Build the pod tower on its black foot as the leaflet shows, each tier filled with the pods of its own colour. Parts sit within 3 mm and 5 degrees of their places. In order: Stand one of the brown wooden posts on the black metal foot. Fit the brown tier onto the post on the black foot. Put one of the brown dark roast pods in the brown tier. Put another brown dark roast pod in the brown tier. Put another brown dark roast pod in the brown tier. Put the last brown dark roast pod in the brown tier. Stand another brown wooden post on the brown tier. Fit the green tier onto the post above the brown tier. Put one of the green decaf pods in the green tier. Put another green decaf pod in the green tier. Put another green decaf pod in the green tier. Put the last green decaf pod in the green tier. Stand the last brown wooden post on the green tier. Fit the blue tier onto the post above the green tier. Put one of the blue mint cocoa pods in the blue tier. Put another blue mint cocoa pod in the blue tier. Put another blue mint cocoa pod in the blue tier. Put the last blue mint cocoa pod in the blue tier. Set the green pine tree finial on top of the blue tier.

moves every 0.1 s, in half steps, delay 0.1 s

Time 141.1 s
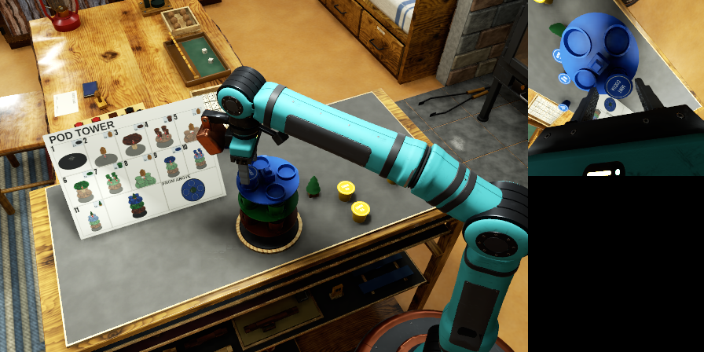C548 R484708441500600500479500402065

R562500636
R568524647500500500500
R568548645
R566568635
R562596609
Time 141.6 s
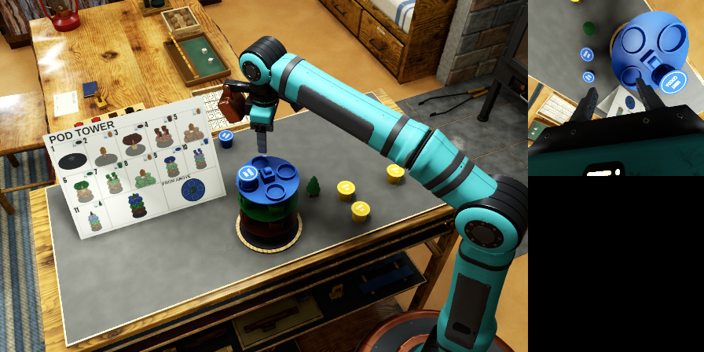C548 R496709469500600500479499402068

R558622582
R554644552
R548656531
R538650516
R531636510
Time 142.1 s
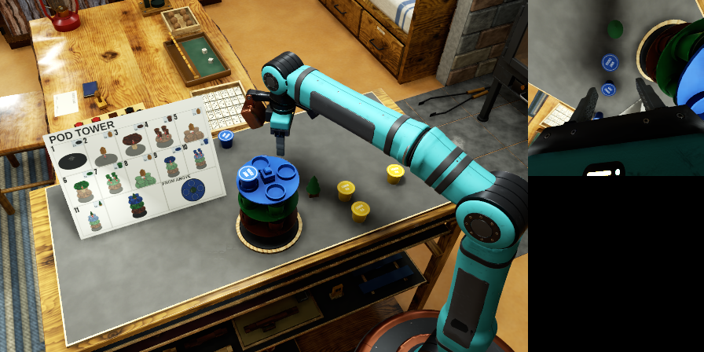C548 R506732483500600500479500402068

R522604506
R515572503
R508538500
hold
hold
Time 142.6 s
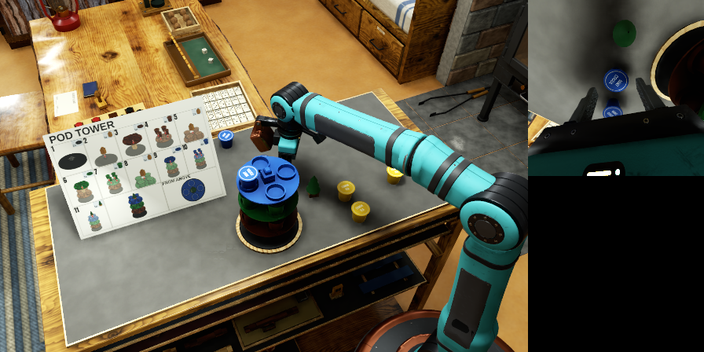C548 R510753484500600500479500402068

hold
hold
R502516498
R502534500
R502548500
R502548500
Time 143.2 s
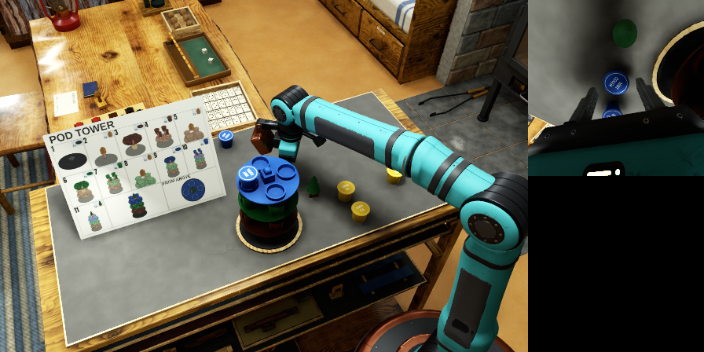C548 R510756484500600500479500402068

R500536500
R502524498
R502514498
hold
R502500500
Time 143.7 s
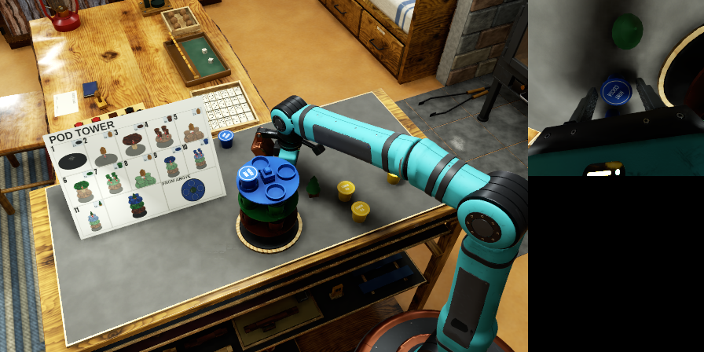C548 R510764484500600500479500402068

R502498500500500500480
hold
hold
hold
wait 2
R502480500
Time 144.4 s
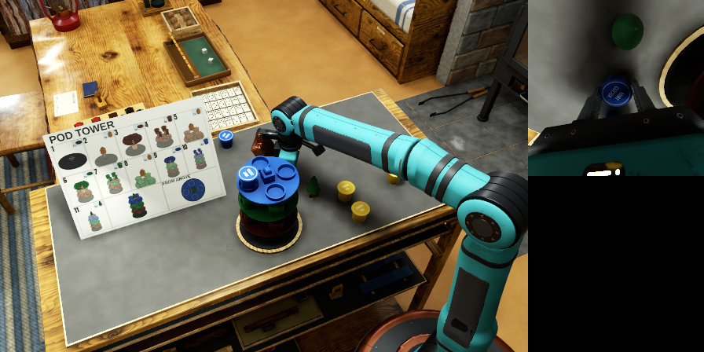C548 R510764484500600500479500402050

R503460497
R506420491
R508386482
R512356471
R514342462
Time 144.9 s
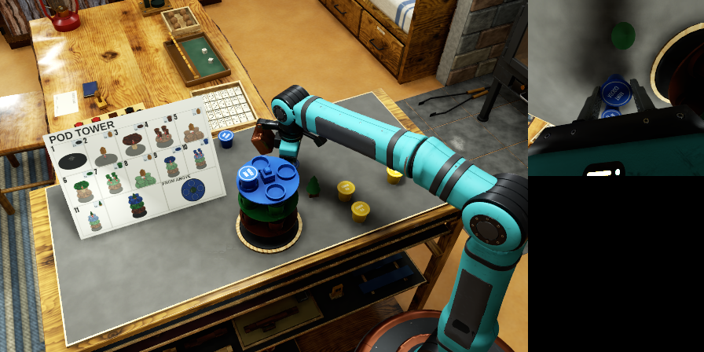C548 R511752483500600500479500402050

R517338455
R516340450
R515342444
R508350435
R494372415
